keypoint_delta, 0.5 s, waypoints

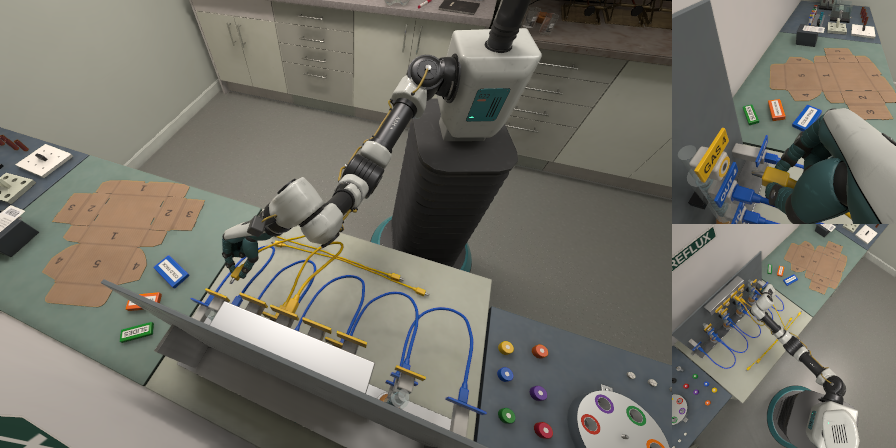R -235 587 292, -25 82 -51, -91 -1 42, 2, tips 16 34 124, 16 59 125, 7 45 63, -10 43 56, -22 42 51. Base. Camera 1679, -3 82 57, 100 4 0

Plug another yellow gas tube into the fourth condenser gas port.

R496500483494499501503499497t502513496i502486495m500500500r500499500l501499501 B500500500
